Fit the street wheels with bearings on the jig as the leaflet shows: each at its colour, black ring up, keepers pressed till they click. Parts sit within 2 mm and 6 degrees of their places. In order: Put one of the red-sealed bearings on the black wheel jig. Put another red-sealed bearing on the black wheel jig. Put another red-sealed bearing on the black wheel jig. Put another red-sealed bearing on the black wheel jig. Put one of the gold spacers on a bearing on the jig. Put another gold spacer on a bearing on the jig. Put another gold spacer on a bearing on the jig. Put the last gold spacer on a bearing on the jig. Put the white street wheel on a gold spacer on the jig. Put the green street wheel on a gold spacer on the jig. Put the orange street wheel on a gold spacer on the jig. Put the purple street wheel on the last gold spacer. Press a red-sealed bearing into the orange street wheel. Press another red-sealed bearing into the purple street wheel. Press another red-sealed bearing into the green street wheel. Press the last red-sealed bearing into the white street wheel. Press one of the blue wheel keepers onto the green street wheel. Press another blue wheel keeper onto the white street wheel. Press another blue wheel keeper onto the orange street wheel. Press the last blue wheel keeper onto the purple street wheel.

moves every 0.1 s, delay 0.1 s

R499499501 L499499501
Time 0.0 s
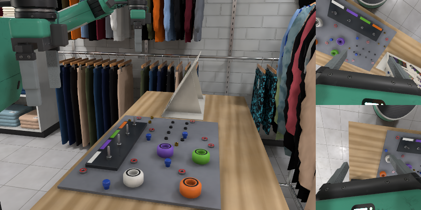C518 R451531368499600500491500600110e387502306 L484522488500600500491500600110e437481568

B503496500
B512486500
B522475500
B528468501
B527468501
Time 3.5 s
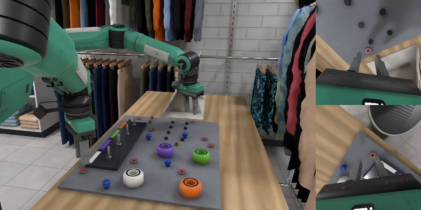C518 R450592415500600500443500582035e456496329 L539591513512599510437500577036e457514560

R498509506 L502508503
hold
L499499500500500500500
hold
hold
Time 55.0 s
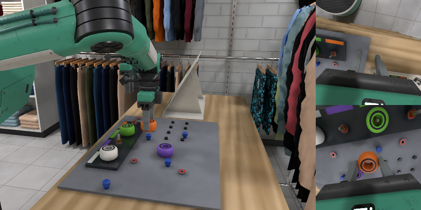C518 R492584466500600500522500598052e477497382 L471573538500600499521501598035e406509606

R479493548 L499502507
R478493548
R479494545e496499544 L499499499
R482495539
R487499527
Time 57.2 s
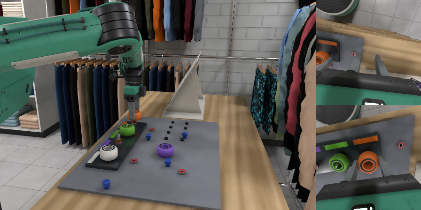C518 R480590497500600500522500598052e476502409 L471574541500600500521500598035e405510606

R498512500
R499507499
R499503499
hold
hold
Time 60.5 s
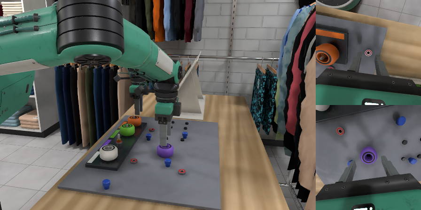C518 R508589442500600500522500598068e474501361 L482594523500600500521500598035e426515595

R499516500
R499520500
R499519499
R499515499
R500508500
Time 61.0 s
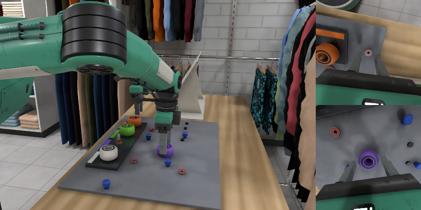C518 R508597442500600500521500598068e475505363 L482594524500600500521500598035e426515595

R500503500
hold
hold
R499499499500500500460
R499499499500500500460
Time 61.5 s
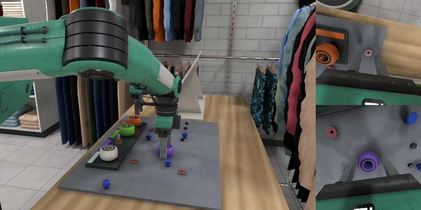C518 R508599442500600500521500598064e475507363 L482594523500600500521500598035e426515595

R499499499500500500460
R499499499500500500490
R498495499500500500490
R495489500500500500490
R486484503
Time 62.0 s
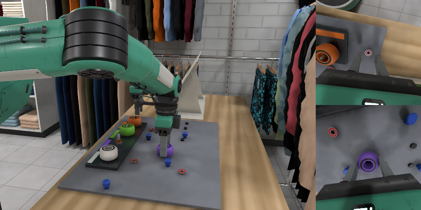C518 R508598442500600500521500598053e475507363 L482594524500600500521500598035e426515595

R473481507
R461480510e497483500
R455480511e497482502
R453480512e497482503
R453481512e498485506
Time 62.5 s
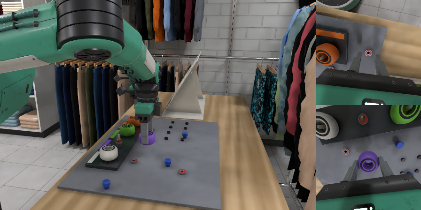C518 R491589447500600500522500598053e474499362 L482594524500600500521500598035e426515595

R455482511e498486507
R459485509e499489508
R468490507e500493508
R478497505e501497507
R488501503
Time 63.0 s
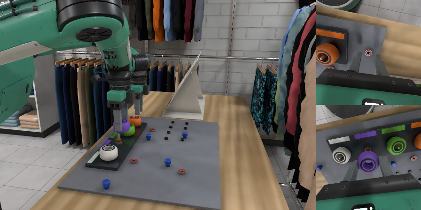C518 R472582452500600500522500598053e473491366 L482594524500600500521500598035e426515595

hold
hold
hold
R499505499
R499512499
R500517499
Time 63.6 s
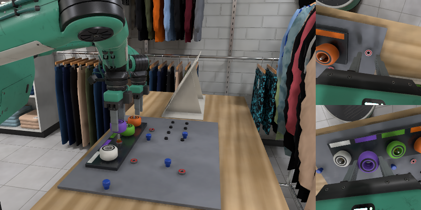C518 R470583453500600500522500598053e473492367 L482594523500600500521500598035e426515595

R500519499 L499500499
R499518499 L499506499
R499516499 L499512499
R499512499 L499514499
R499508499 L499512499
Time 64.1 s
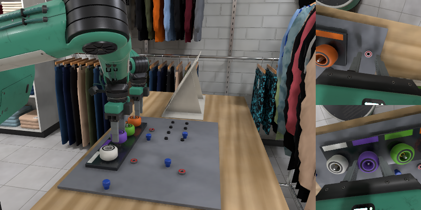C518 R470592453500600500522500598053e475498369 L482597524500600500521500598035e427516595

R499504499 L499507499
hold
hold
hold
R499499499500500500510 L499498499500500500464
hold
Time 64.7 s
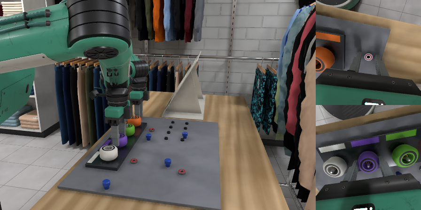C518 R470595453500600500521500598053e475499369 L482600523500600500521500598035e427518594

hold
hold
R499495499 L499495499
R499487499 L499488498
R499479499 L499479491
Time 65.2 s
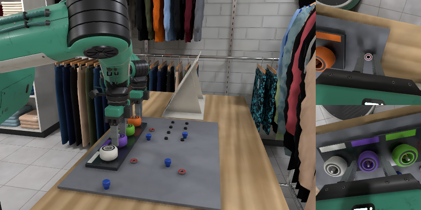C518 R470594453500600500522500598063e475499369 L482599523500600500521500598021e427518594

R499473499e495484496 L497471480
R503477492 L496470468
R510488482 L496474459e525486478
R518500470 L496480455
R524509462 L496484457
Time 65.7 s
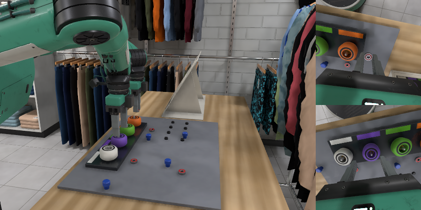C518 R474585446500600500522500598063e472493360 L480585507500600500521500598021e436511587

R524515460500500499473 L496490466
R521517464e492511472 L496496478
R516516474e495509482 L497500489
R509515486500500500500e499510493
R503511494e501508499
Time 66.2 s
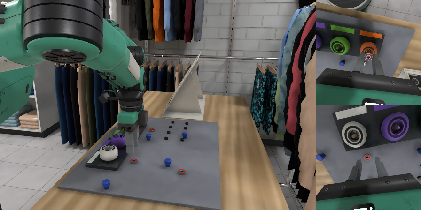C518 R483592431500600500521500598036e468498348 L479583497500600500521500598021e442510580

R500505498
hold
R499499500 L499499499
hold
hold
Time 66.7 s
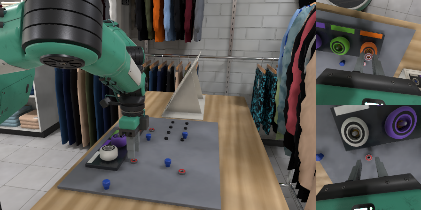C518 R484595430500600500521500598036e468499347 L479583497500600500521500598021e442510580

hold
R499499501 L499500501
hold
hold
hold
R499506500 L499505500
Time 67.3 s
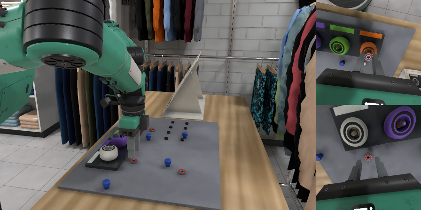C518 R484595430500600500521500598036e468499348 L479584497500600500521500598021e442510580

R499513500 L499511500
R499515500 L499514500
R499512500 L500512499
R499506499 L499507500
R498502499 L499502500500500499500
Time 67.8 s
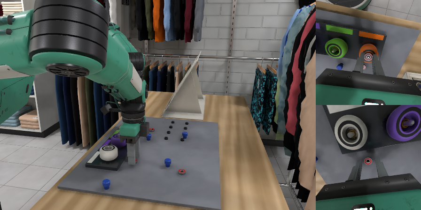C518 R484601431500600500521500598036e469503349 L479589497499600500521500598021e442513580

hold
hold
R500499500500500500464 L499500500500500500510
hold
hold
hold
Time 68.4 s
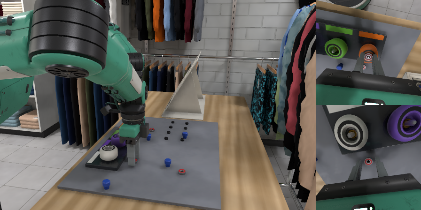C518 R484601430500600500521500598036e470503349 L479589497500600500521500598021e442513580

hold
hold
hold
hold
R499498500
R498492501 L501496499
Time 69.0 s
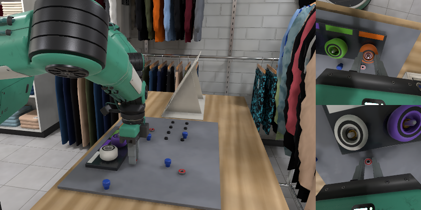C518 R484601430500600500521500598021e470503349 L479589497500600500521500598030e442513580

R497484503 L506492498
R492475511 L519493494
R486470520e502482515 L531500490500500500505e516500480
R480472530 L536508487
R476477536 L533512489
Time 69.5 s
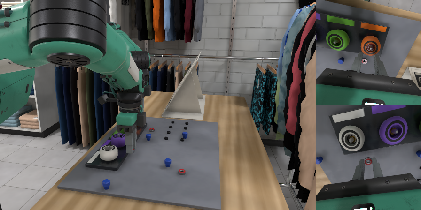C518 R481592435500600500521500598021e469498351 L486588494500600500521500598035e446512576

R476482536 L522514493
R479486532 L510513496
R484493523 L502507498
R489499514
R495502505
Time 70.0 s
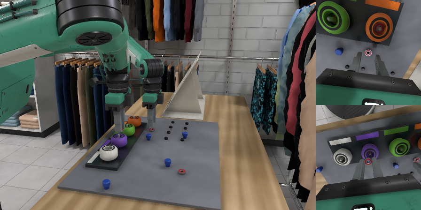C518 R471584451500600500521500598021e473493366 L496594491500600500521500598036e451516569

hold
hold
L499499500
R499500500 L499500500
R499505500e501501503 L499506500
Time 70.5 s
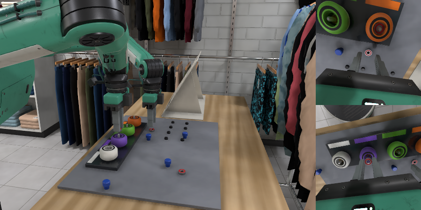C518 R470584453500600500521500598021e473493367 L496594491500600500521500598036e451516569

R499511500 L499513500
R500514499 L499514500
R500512499 L500512499
R499507500 L499506499
hold
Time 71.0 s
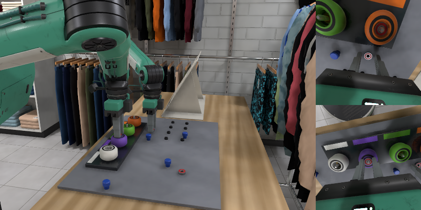C518 R470590453500600500521500598021e474495368 L497600491500600500521500598036e451519569

R499500500 L499499500
hold
R499500500500500500510 L499499500500500500464
hold
hold
hold
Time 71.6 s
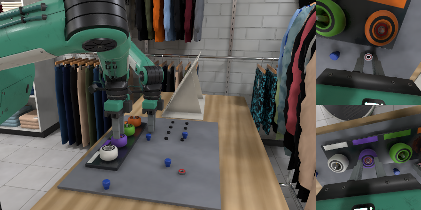C518 R470590453500600500521500598031e474496369 L496600491500600500521500598021e451519569

R500499499 L499498499
R502495497 L499491499
R507490493 L496483497
R520492484 L488474491
R533498474500500500505 L478470484
R542503467e494507471 L470472477e502483493
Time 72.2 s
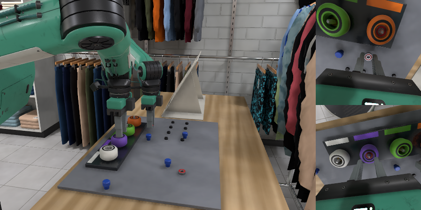C518 R474587450500600500521500598031e473495365 L494594490500600500521500598020e451516569

R545505466e493506472 L464478473
R546505466 L464483474
R545505466 L468487477
R545505465 L477493484
R545505466 L485499490
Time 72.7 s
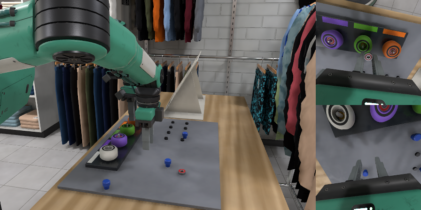C518 R497590432499600500521500598036e470499351 L478583478501600500521500598020e453509565

R543505468 L493501495
R538505472500500499500e499507495
R527506480e500508497
R516506488e502508501
R506505495e502506502
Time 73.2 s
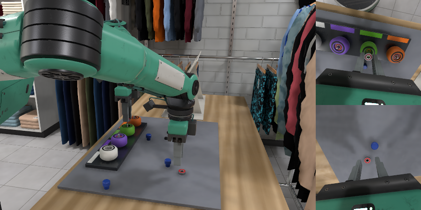C518 R518594416500600500521500598036e468505345 L474583475500600500521500598020e454509564

Re501501502
hold
hold
hold
hold
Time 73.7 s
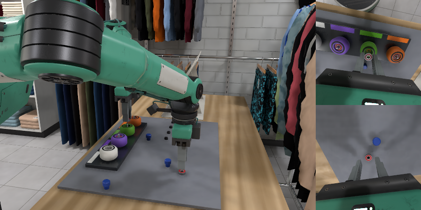C518 R519595415500600500521500598036e468505345 L474583475500600500521500598020e454509564

R499506500 L498506500
R500512500 L498512500
R500515500 L499514501
R499512501 L500512501
R498506500
R499501500 L498502500
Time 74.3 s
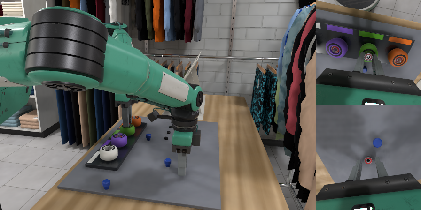C518 R519601416500600500521500598036e469508346 L474589475500600500521500598020e454513564

hold
hold
R499499500500500500464 L499500500500500500510
hold
hold
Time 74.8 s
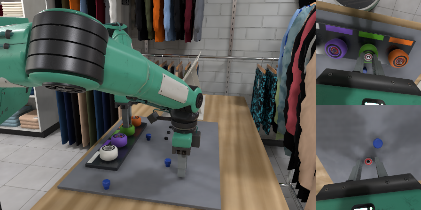C518 R519601415500600500521500598025e469508346 L474589475500600500521500598029e454513564

hold
R499497500
R497491501 L502495500
R492483503 L507491500
R477479506 L520491500
R462479510 L533495501e505499491
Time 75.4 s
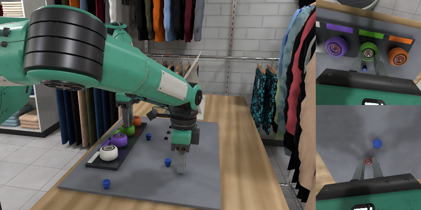C518 R518598416500600500521500598020e469506345 L476588475500600500521500598030e454512563

R453482513 L544498501e507500487
R449485514e495485497 L550500501500500500503
R447487514 L551502501
R447487515 L551501501
R446488515 L551502501
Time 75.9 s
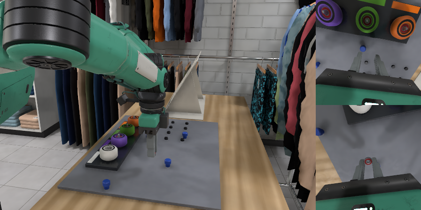C518 R495589422501600500521500598020e465498342 L498587475499600500521500598033e458512557

R447487514e499488505 L551501500
R450489513e501489509 L546502501
R456491512e502491510 L539503501
R468496509 L528504501
R480501506 L516506500
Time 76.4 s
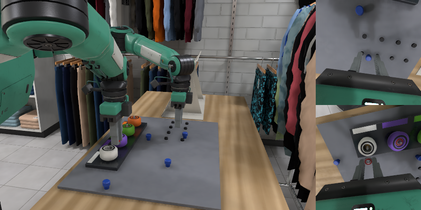C518 R470584429501600500521500598020e464492344 L523588475499600500521500598033e463516544

R491502503 L506504500
hold
hold
hold
hold
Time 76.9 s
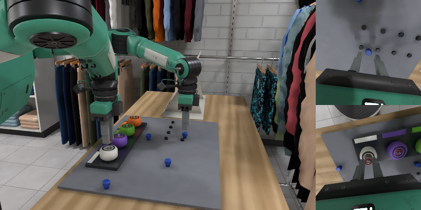C518 R465584431500600500521500598020e465492345 L527590475500600500521500598033e464518542

hold
R499506501 L500504500
R499512501 L500509500
R499514501 L499514501
R499512500 L499515501
